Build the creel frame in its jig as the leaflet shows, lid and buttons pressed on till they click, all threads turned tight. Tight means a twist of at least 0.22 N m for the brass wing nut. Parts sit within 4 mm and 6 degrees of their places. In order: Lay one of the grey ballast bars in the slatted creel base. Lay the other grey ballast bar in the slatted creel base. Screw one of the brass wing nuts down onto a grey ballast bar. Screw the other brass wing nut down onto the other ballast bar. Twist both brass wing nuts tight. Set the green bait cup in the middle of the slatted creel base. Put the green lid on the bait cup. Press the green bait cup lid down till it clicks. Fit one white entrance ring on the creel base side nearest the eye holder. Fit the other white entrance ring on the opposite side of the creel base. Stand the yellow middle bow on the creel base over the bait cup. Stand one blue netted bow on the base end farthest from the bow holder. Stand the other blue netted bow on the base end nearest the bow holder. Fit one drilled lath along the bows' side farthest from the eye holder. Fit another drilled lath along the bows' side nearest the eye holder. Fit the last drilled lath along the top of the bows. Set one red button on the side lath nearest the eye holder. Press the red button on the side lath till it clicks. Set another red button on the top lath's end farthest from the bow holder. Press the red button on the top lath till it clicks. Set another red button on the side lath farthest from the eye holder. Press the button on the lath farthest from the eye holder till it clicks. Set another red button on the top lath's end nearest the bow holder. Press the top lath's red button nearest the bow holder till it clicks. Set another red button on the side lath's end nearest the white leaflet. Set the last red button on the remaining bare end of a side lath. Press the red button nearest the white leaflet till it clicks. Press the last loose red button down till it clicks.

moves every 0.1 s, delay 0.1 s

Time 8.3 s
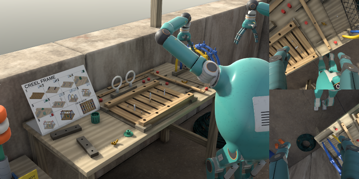C526 R686647736499600500402499482126t500425646i512574647m488574647e753613711 L581666733501600500599499517126t500575645i512426647m488426647e540622672

hold
R500496499e500503505 L500496500e498503502
R500488498501500500500e499506512 L501488499501500500500e496504505
R500480498e497502514 L501479499e496500505
R500474498501500500500e495496512 L500473498501500500500e498495505
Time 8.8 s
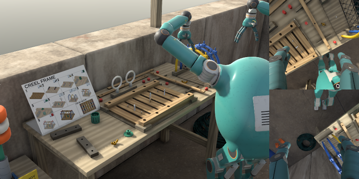C526 R686643735499600501402499482126t500425646i512574647m488574647e752614714 L581662733501600501599499517126t500575645i512426647m488426647e539623674

R500470498501500500500e493492508 L500469498501500500500e501490504
R500475498e494490504 L500474499e503488502
R500480499500500500500e496488500 L500480500e503488501
R500481500e498483494 L501481500e505486499
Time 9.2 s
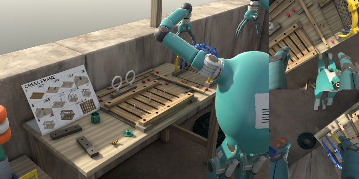C526 R686631734499600503402499482126t500425646i512574647m488574647e750611717 L581649732501600502599499517126t500575645i512426647m488426647e540619675

R500484501e498483492 L500485500e506488499
R500490502e497487493 L500491501e506494500
R499495504499500500500e498487490 L500496503499500500500e507496500
R499503505498500500500 L499505504498500500500e505504503
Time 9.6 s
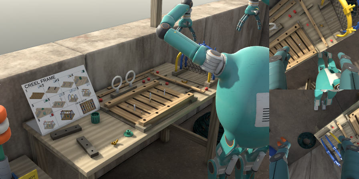C526 R686624735499600503402499482126t500425646i512574647m488574647e749604714 L581643732501600502599499517126t500575645i512426647m488426647e542614675

R500507504 L499508503
R500504502499500499500
R500496500
R500496498
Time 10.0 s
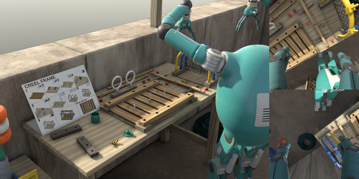C526 R686626737500600500402500482126t500425646i512574647m488574647e748603713 L581645734501600499599499517126t500575645i512426647m488426647e543615676

hold
B500503502
B501507505
B501512509
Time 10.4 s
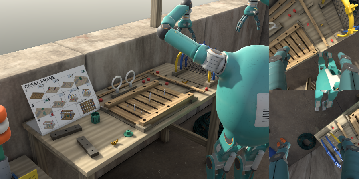C526 R685626736499600500402499482126t500425646i512574647m488574647e747602713 L580645733500600500598500518126t500575645i512426647m488426647e543615675

B501516512
B501520515
B502523517
B502527519
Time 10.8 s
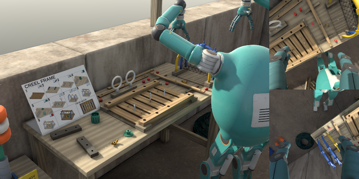C526 R673626736499600500403500478126t500425646i512574647m488574647e738602715 L569645729501600500598499521126t500575645i512426647m488426647e534615670

B502530522
B502532524
B503534525
B503535526
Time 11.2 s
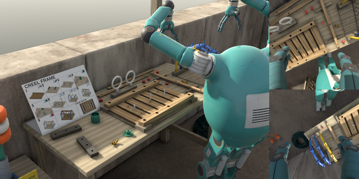C526 R652626735500600500404500471126t500425646i512574647m488574647e719602719 L548645720501600500596499528126t500575645i512426647m488426647e519615660

B502537527
B502537528
B502537528
B502537527
